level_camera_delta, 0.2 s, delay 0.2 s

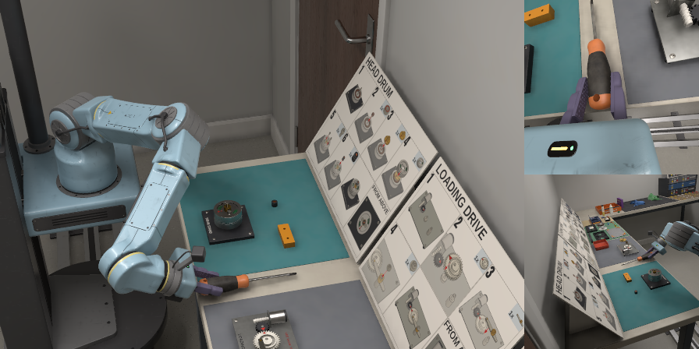R -114 1179 1200, 85 50 18, 21 1 -98, 32. Base. Camera 2006, -1 60 80, 100 2 0

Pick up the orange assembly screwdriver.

R484504497500499500510 B500500500
